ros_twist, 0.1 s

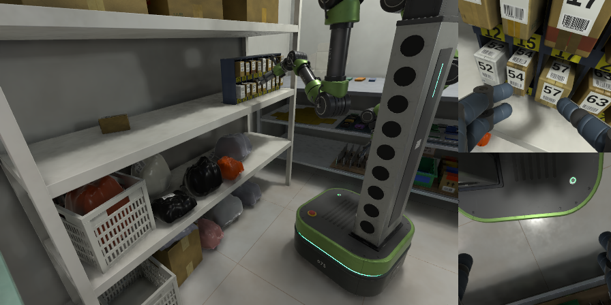R 31 -219 525, 0 0 -100, 100 0 0, 126, tips 0 -75 146, 12 74 147, -12 74 147. L 548 142 936, 75 44 -49, 52 -85 3, 45, tips 0 32 145, 12 -31 147, -12 -31 147. Base. Camera -426 1061 1114, 75 -52 -41, -59 -81 -6

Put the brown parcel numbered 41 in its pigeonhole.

right_twist: {linear: {x: 0.000, y: 0.000, z: 0.000}, angular: {x: 0.00, y: 0.00, z: 0.00}}
right_gripper: {position: 0.126}
right_thumb: {thumb_x: 0.000, thumb_y: 0.000, thumb_z: 0.000}
right_index: {index_x: 0.000, index_y: 0.000, index_z: 0.000}
right_middle: {middle_x: 0.000, middle_y: 0.000, middle_z: 0.000}
left_twist: {linear: {x: -0.033, y: 0.252, z: 0.017}, angular: {x: -0.06, y: 0.07, z: 0.29}}
left_gripper: {position: 0.045}
left_thumb: {thumb_x: 0.000, thumb_y: 0.000, thumb_z: 0.000}
left_index: {index_x: 0.000, index_y: 0.000, index_z: 0.000}
left_middle: {middle_x: 0.000, middle_y: 0.000, middle_z: 0.000}
cmd_vel: {linear: {x: 0.000, y: 0.000}, angular: {z: 0.00}}
